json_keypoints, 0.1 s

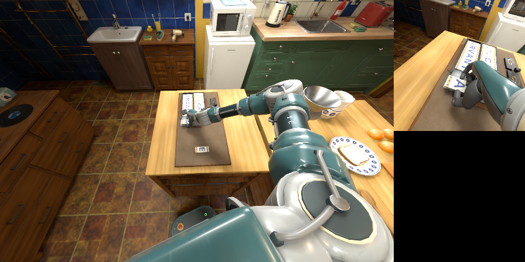R 613 -162 31, 15 42 -89, 94 -33 0, 18, tips 17 23 107, 17 69 108, 7 45 63, -10 43 56, -22 42 51. Base. Head -22 56. Camera 120 -31 682, 52 -21 -83, -38 -93 0
{"arm": {"points": [595.6, -213.1, 138.2, 595.3, -156.0, 30.9, 631.5, -168.6, 31.0], "thumb": [16.7, 23.3, 106.9], "index": [17.3, 68.6, 108.3], "middle": [6.6, 44.8, 63.0], "ring": [-9.7, 42.8, 56.4], "little": [-22.0, 41.6, 51.2]}, "base": [0.0, 0.0, 0.000], "head": [-0.385, 0.973]}

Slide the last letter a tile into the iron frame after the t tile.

{"arm": {"points": [595.5, -212.7, 138.3, 602.3, -158.2, 31.0, 624.4, -165.9, 31.0], "thumb": [16.8, 25.3, 104.9], "index": [17.5, 64.6, 106.3], "middle": [6.6, 44.8, 64.5], "ring": [-9.7, 42.8, 57.5], "little": [-21.0, 40.6, 52.2]}}
